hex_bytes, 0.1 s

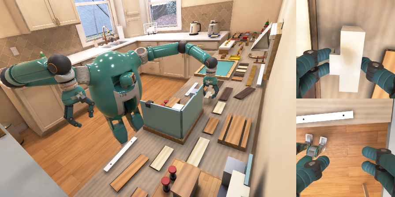R -318 360 505, 1 100 0, -59 0 -81, 45, tips 0 -32 145, 12 31 147, -12 31 146. L 353 582 936, 0 100 0, -83 0 56, 36, tips 0 26 145, 12 -27 146, -12 -27 146. Base. Camera 639, -7 51 86, 99 13 0

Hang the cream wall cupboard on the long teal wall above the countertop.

800800800800800800A328008008008008008008008008007FF7FF758800800800D5D800812804800800800800800800800800800
